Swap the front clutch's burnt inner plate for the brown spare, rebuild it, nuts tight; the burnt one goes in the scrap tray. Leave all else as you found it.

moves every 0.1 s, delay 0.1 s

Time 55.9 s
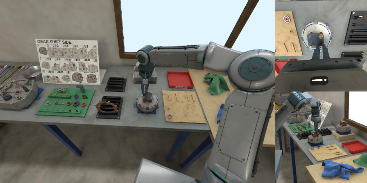C546 R509626373500600501400500498009e572547314 E521546

hold
R500500499500504500500
R500500499500525500500e495494496
R500500500500547500500
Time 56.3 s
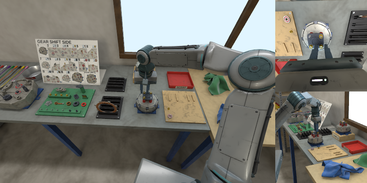C546 R509626373500600500400500505021e571546313 E521546

R500500500500558500500
R500500500500560500500
R500500500500560500500
R500500500500560500500
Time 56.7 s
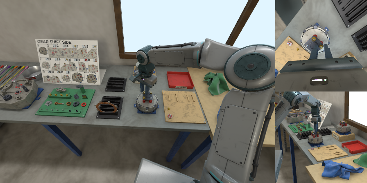C546 R509626373500600500437500578021e563539309 E521546

R500499500500560500500e485491491
R500499500500560500500
R501500500500560500500
R500500500500560500500
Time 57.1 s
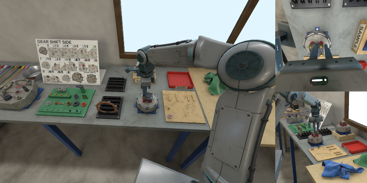C546 R509626373500600500522500598021e556535305 E521546

R500500500500560500500
R500500500500560500500
R500500500500560500500
R500500500500560501500
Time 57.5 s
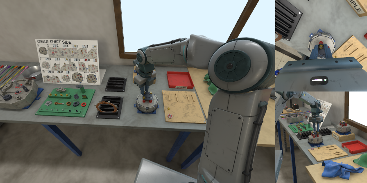C546 R509626373500600501590500544021e549533302 E521546

R500500500500560501500
R500499500500560500500
R500500500499560500500e491498497
R500500500499560500500
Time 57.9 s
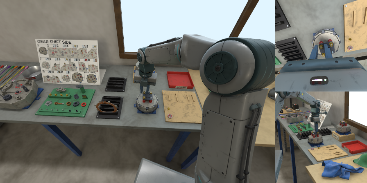C546 R509626373499600501591501458021e544532300 E521546

R501500500500560500500
R500499500500560500500
R500500500500560500500
R500500500500559500500
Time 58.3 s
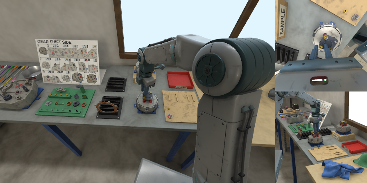C546 R509626373499600501524501403021e539531298 E521546

R500500499500553500500
R501500499500543500479
R501500500500526500500
hold
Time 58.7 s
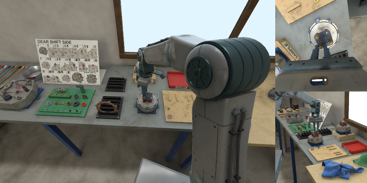C546 R509626373500600501455501411009e535531296 E521546

hold
R500500501500496500500
R500500501500475500500
R500500501500452500500
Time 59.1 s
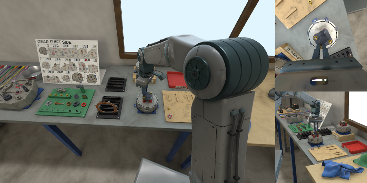C546 R509626373500600501457500410009e536531297 E521546

R500500500500441500500
R500500500500439500500e514501505
R500500500500439500500
R500500500500440500500
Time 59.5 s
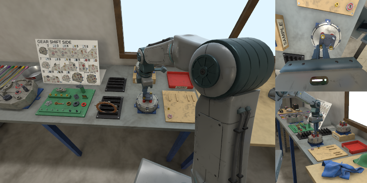C546 R509626373500600501540501408009e541531299 E521546

R500500500500440500500
R500500500500440500500
R500500500500440500500
R500500500500440500500
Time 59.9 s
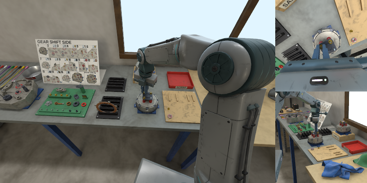C546 R509626373500600501596500474009e546532300 E521546

R500500500500440500500
R500500500500440500500e517505506
R500500500500440500500
R500500500500440500500
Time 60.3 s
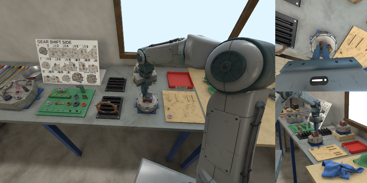C546 R509626373500600501581500559009e552534303 E521546

R500500500500440500500
R500500500500440500500
R500500500500440500500
R500500500500440500500e520510510
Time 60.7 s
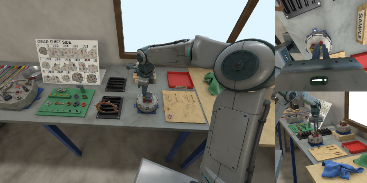C546 R509626373500600501505499600009e558537306 E521546

R500500500500440500500
R500500500500440501500
R500500500500440501500
R500500500500441500500
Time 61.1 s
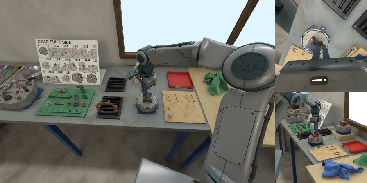C546 R509626373500600501425500566009e567542311 E521546

R500500500500447500500
R500500500500456500500
R500500500500474500500
hold
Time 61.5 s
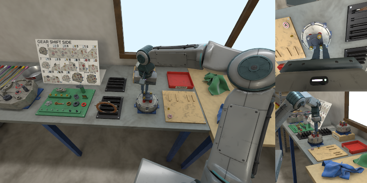C546 R509626373500600500400500501009e572546314 E521546

hold
hold
R500500500500500500512
hold
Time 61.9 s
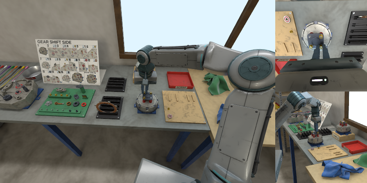C546 R509626373500600501400500498014e572546314 E521546

hold
hold
R500500500500514500500e499499498
R500500500500537500500
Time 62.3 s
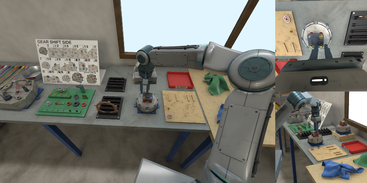C546 R509626373500600500400500506021e571546314 E521546

R500500500500554500500
R500500500500559500500
R500500500500560500500
R500500500500560500500
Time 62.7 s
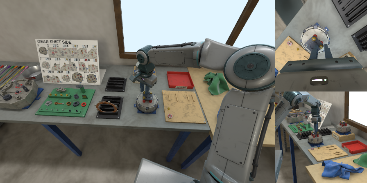C546 R509626373500600500437500578021e564540309 E521546

R500500500500560500500
R501500500500560500500e485491492
R500499500500560500500
R500500500500560500500
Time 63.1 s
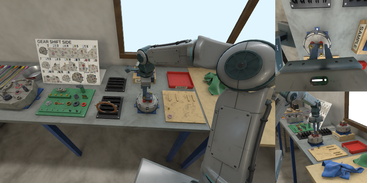C546 R509626373500600500522500598021e557536305 E521546

R500500500500560500500
R501500500500560500500
R500500500500560500500
R500500500500560500500
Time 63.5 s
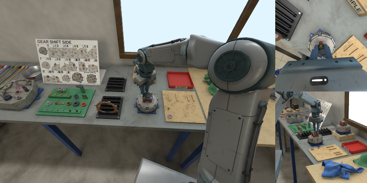C546 R509626373500600501590500544021e550533302 E521546

R500500499500560500500
R500499499500560500500e490497495
R500499500500560500500
R501500501500560501500
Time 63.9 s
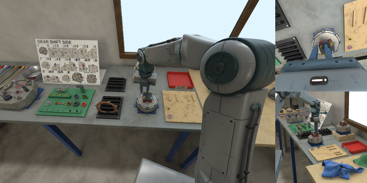C546 R510626373500600501591500458021e544532300 E521546

R500500500500560501500
R500500499500560500500
R500500500499560500500
R500500500499560500500
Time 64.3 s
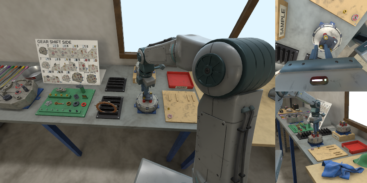C546 R509626373499600501524501403021e539531298 E521546

R500500500500556500500
R500500500500549500500
R500500500500535500479
R500500500500517500500
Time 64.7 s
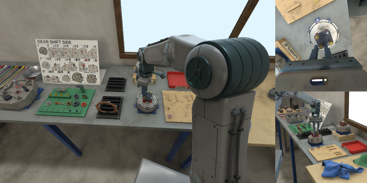C546 R509626373499600500455500411010e535531297 E521546

hold
hold
R501500500500486500500
R500500500500462500500
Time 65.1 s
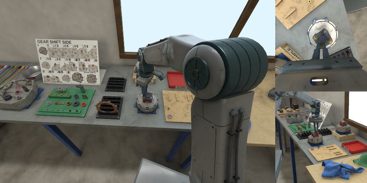C546 R509626373499600501458500409009e536531297 E521546

R500500500501446500500
R500500500501441500500e514501504
R500500500500440500500
R500500500500440500500
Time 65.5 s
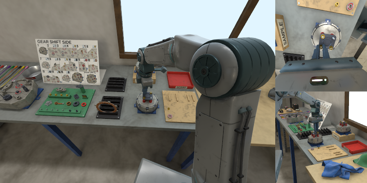C546 R509626373499600501540501408009e541531298 E521546

R500500500500440500500
R500500500500440500500
R500500500500440500500
R500500500500440500500
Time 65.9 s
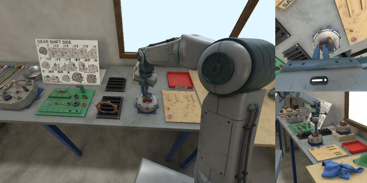C546 R509626373499600500596501473009e545532300 E521546

R500500500500440500500
R500500500501440500500
R500500500501440500500e517505507
R500500500500439500500
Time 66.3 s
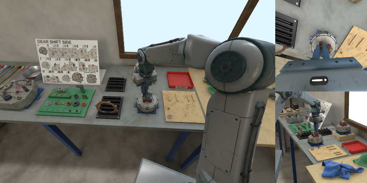C546 R509626373500600501581500558009e551533302 E521546

R500500500500439500500
R500500500500440500500
R500500500500440500500
R500500500500440500500
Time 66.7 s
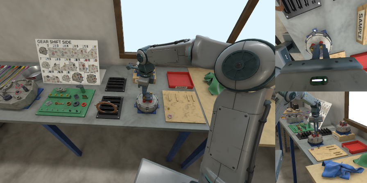C546 R509626373500600501505499600009e558536306 E521546

R500500500500440500500
R500500500500440500500
R500500500500440500500e521513511
R500500500500440500500
